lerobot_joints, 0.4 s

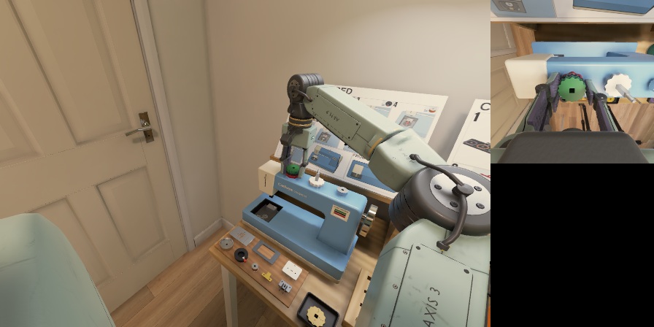R joints 7 113 -81 70 -71 106 -114, 724 295 260, 0 0 -100, 2 -100 0, 42. Torso joints 576. Base. Camera 224 60 590, 65 57 -50, 66 -75 0
{"j1.pos": 7.3, "j2.pos": 112.9, "j3.pos": -81.2, "j4.pos": 69.6, "j5.pos": -71.0, "j6.pos": 105.5, "j7.pos": -114.4, "grip.pos": 35, "t1.pos": 575.5, "forward.pos": 0.0, "left.pos": 0.0, "turn_left.pos": 0.0}

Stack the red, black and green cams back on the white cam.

{"j1.pos": 7.0, "j2.pos": 113.4, "j3.pos": -81.0, "j4.pos": 68.8, "j5.pos": -70.7, "j6.pos": 106.1, "j7.pos": -114.7, "grip.pos": 27, "t1.pos": 575.6, "forward.pos": 0.0, "left.pos": 0.0, "turn_left.pos": 0.0}
